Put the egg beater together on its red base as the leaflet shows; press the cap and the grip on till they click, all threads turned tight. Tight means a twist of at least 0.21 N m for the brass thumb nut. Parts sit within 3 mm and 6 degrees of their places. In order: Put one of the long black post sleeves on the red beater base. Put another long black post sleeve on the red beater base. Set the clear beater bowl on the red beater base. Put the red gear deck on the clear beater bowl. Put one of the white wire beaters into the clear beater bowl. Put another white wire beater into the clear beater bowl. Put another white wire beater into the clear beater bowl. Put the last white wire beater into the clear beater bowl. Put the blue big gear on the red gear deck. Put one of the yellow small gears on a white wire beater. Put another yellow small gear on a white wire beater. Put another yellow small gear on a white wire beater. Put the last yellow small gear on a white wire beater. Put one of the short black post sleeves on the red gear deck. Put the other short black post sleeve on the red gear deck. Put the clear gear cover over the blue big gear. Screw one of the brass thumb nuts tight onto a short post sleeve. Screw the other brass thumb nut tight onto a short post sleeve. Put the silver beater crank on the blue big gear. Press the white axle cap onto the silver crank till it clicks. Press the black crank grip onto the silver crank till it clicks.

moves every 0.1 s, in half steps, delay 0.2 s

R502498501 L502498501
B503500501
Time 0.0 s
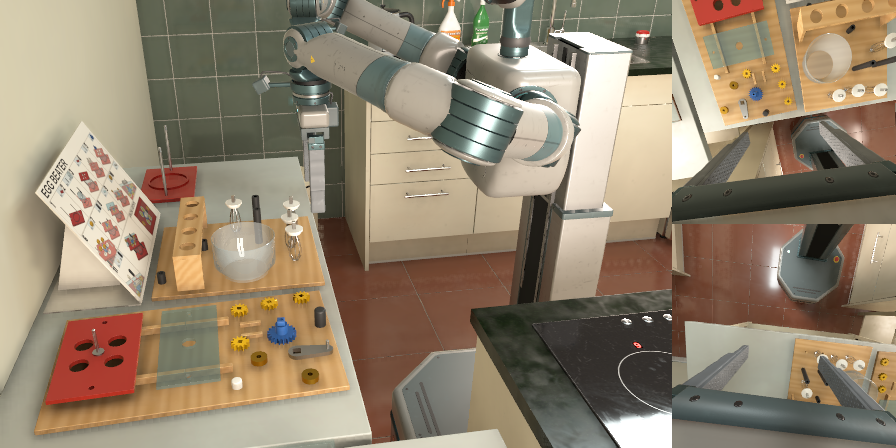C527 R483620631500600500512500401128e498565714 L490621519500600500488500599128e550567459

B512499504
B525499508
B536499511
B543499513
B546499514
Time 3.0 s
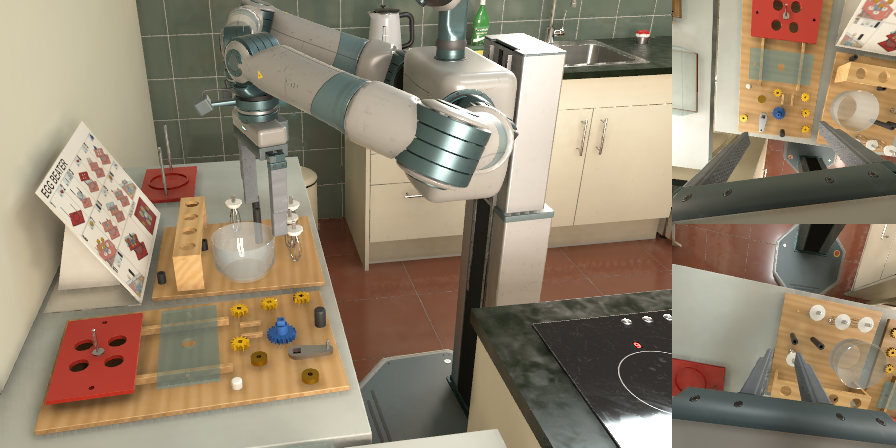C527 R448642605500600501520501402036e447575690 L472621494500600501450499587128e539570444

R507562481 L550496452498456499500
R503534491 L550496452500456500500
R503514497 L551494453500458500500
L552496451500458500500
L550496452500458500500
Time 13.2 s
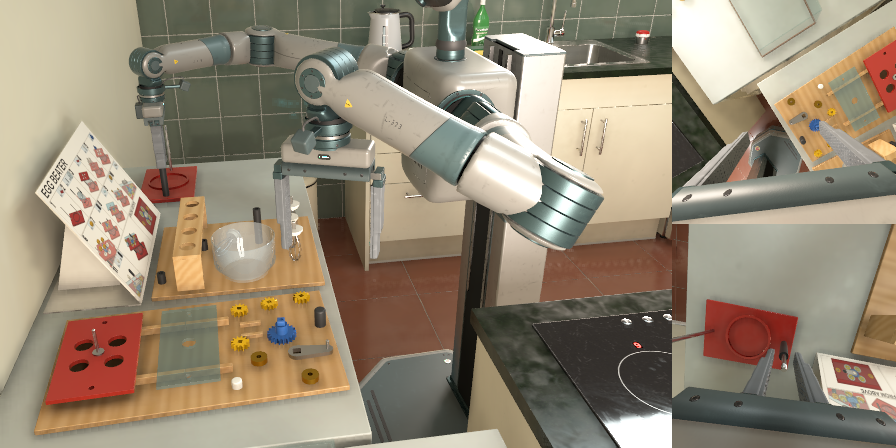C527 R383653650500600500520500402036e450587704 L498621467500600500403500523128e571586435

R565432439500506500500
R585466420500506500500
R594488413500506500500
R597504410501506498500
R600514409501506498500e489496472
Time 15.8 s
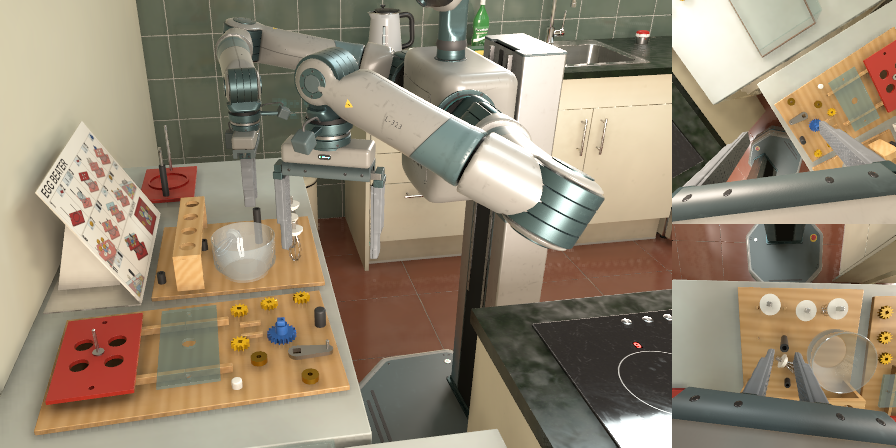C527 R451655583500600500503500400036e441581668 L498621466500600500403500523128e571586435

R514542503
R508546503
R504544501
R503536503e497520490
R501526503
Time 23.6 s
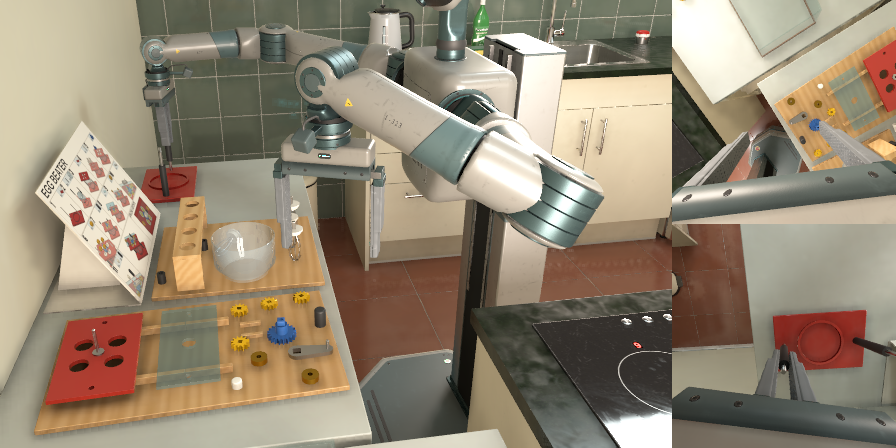C527 R376662695501600500495500400017e457595719 L498621467500600500403500523128e571586435

R503512499
R503506499500500500519
R503500499
hold
hold
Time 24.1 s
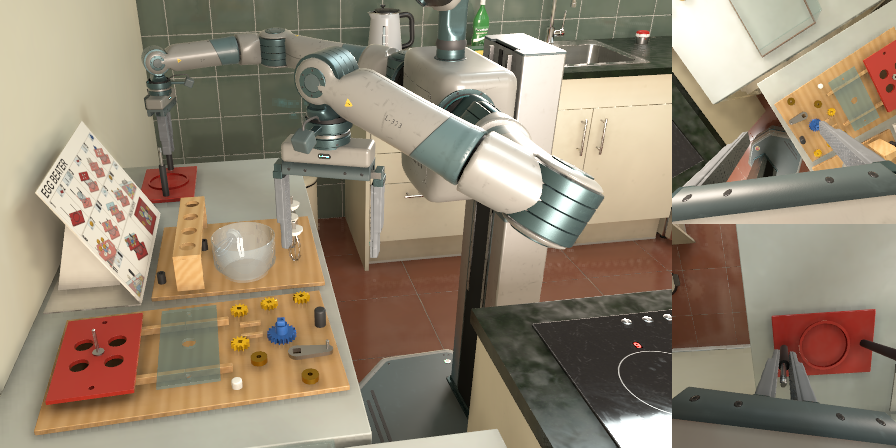C527 R376667695500600500495500400035e457596719 L498621467500600500403500523128e571586435

hold
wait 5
R503476503
R503452503
R502416501
R503390499
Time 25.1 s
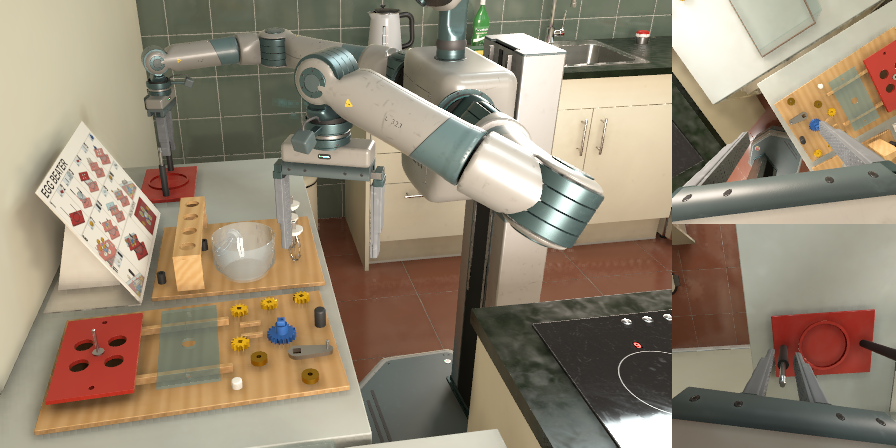C527 R376665695501600500495500400036e458595719 L498621467500600500403500523128e571586435

R508374490
R517376477500500500494
R533404444e503450491
R551434414
R564464396
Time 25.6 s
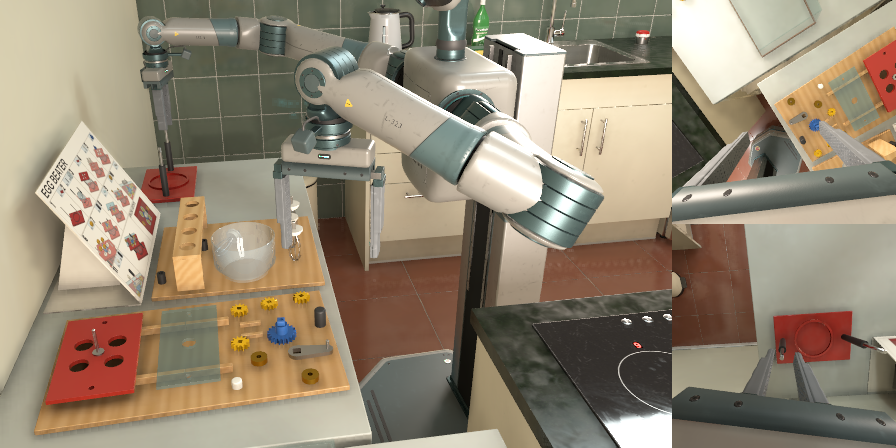C527 R377642692500600500495500400030e458584718 L498621467500600500403500523128e571586435

R569482387
R571496383498500499500
R571502381
R572506380
R572510380496500499500e483496472
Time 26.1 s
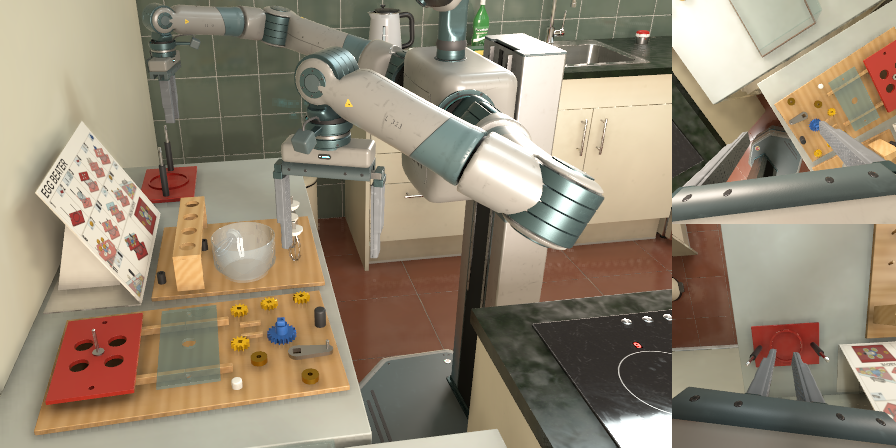C527 R390635670500600500495500400030e459581718 L498621467500600500403500523128e571586435

R571514381e479492465
R571514381
R571516381
R571516381
R571518383
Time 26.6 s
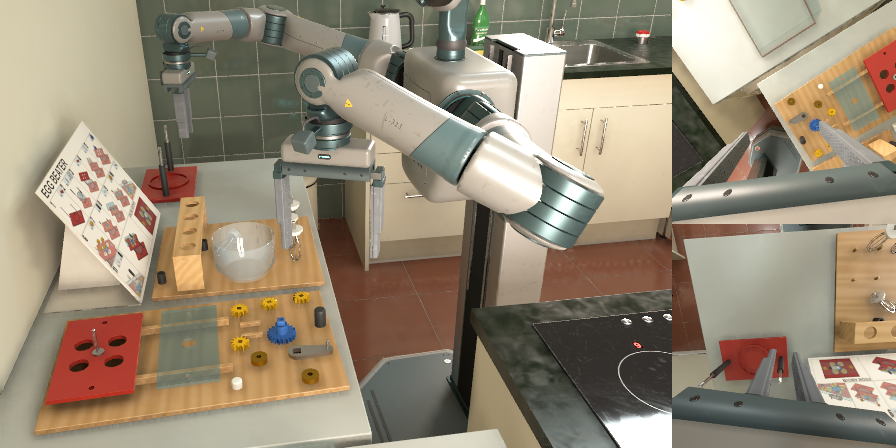C527 R405638644500600499495499400030e455580711 L498621467500600500403500523128e571586435

R571520383e470494436
R570520385496500500500
R570522385
R570522385
R568524384
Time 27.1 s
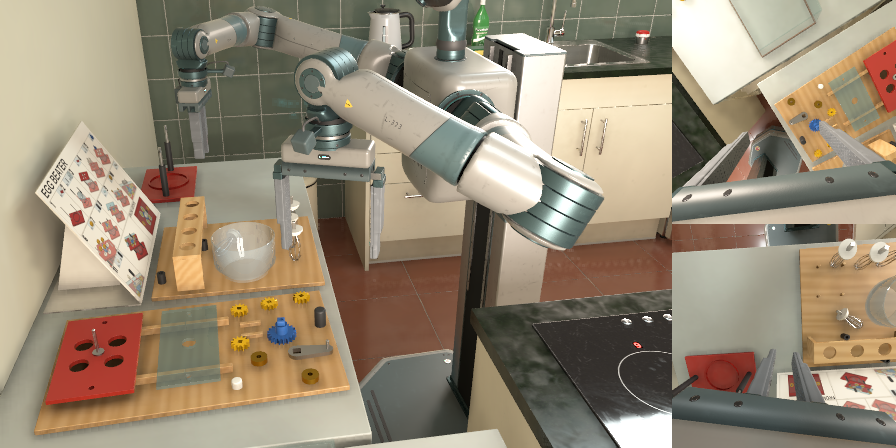C527 R419642618500600499495499400030e449579698 L498621467500600500403500523128e571586435

R568524384e472500402
R570526385e475500399
R570528385498498499500e479502396
R569528387e482508393
R567530388e486510393
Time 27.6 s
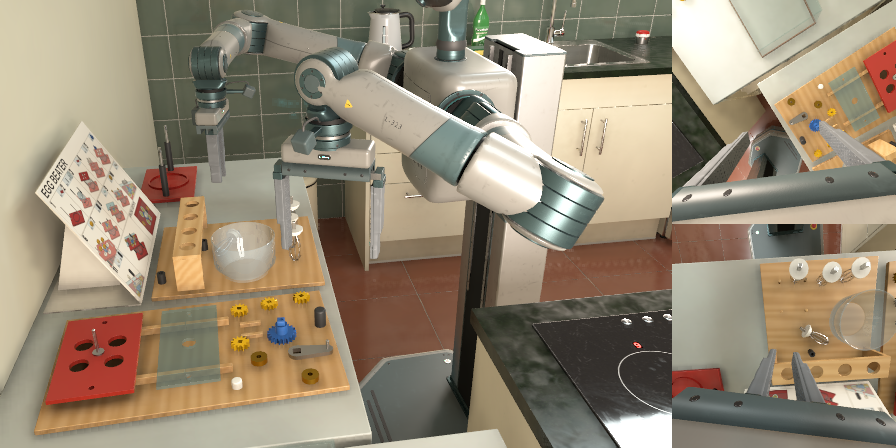C527 R434648593500600498495498400030e443578677 L498621466500600500403500523128e571586435

R563530393e491514392
R553526413496500500500e495514409
R540522438e498512435
R525512467e499510461
R511504487498500499500
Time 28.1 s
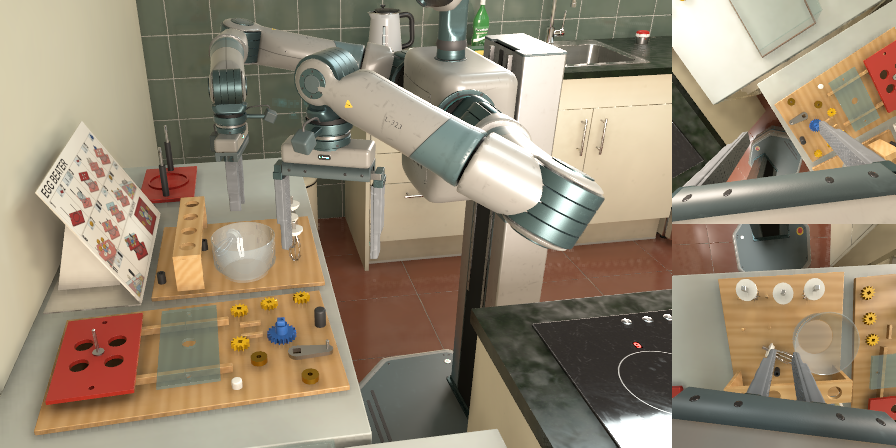C527 R447654570500600498495498400030e441580656 L498621466500600500403500523128e570586435

hold
hold
hold
hold
hold
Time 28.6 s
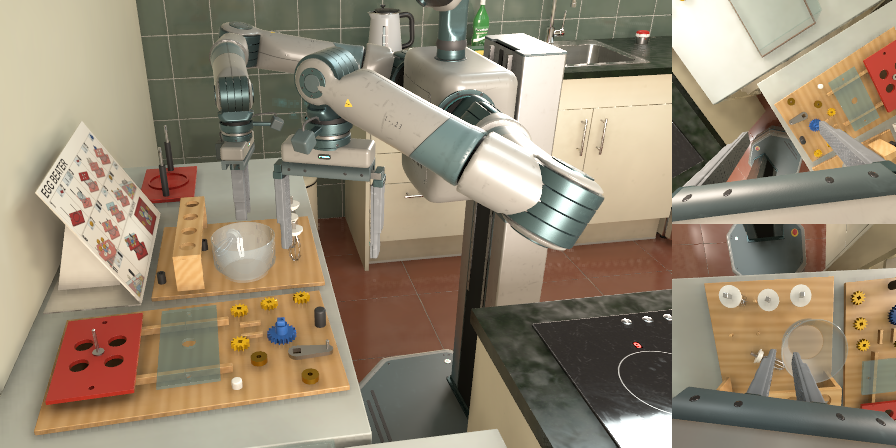C527 R449655567500600497495497400030e441581654 L498621467500600500403500523128e570586436

hold
R500498504
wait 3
R512512502
R520528503
R520548503
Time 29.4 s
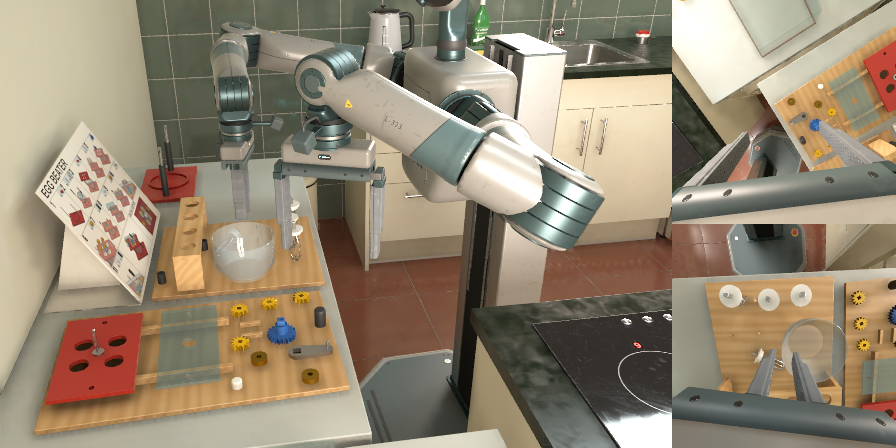C527 R449656567500600497495497400030e441581654 L498621467500600500403500523128e570586435

R514558503
R506554502
R503540503
R501522503
hold
